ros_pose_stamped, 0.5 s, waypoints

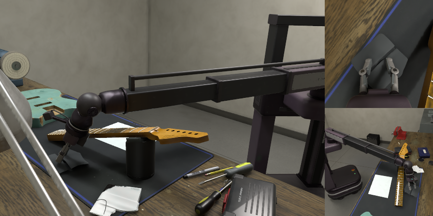R 496 -1098 31, -5 -49 -87, -100 9 0, 33. Camera 1304 -842 484, -94 6 -34, 5 100 3
pose: {position: {x: 0.4958, y: -1.0981, z: 0.0315}, orientation: {x: 0.652, y: -0.714, z: 0.169, w: 0.189}}
gripper: {position: 0.0326}

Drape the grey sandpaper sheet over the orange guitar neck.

pose: {position: {x: 0.4956, y: -1.0979, z: 0.0131}, orientation: {x: 0.652, y: -0.714, z: 0.169, w: 0.189}}
